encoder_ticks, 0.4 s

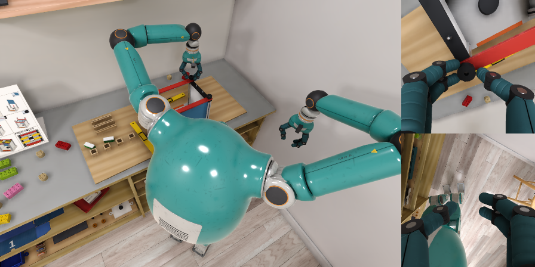R joints -18 139 36 130 128 -62 145, 298 -242 265, 3 1 -100, -6 -100 -1, 31, tips 0 -25 145, 12 23 147, -12 23 147. L joints 101 83 -84 105 -72 88 165, 428 313 261, -1 0 -100, -54 84 0, 23, tips 0 21 145, 12 -20 147, -12 -19 147. Torso joints 488. Base. Camera -393 -124 1001, 56 23 -79, 48 -88 8
1847,3632,2455,3522,3499,1338,3699,31,0,-25,145,12,23,147,-12,23,147,3196,2991,1090,3247,1224,3045,3927,23,0,21,145,12,-20,147,-12,-19,147,488,0,0,2048

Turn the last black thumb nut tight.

1846,3633,2455,3523,3499,1338,3699,30,0,-24,145,12,23,146,-12,23,146,3169,2987,1125,3243,1215,3060,3567,2,0,9,141,12,-10,143,-12,-10,143,488,0,0,2048
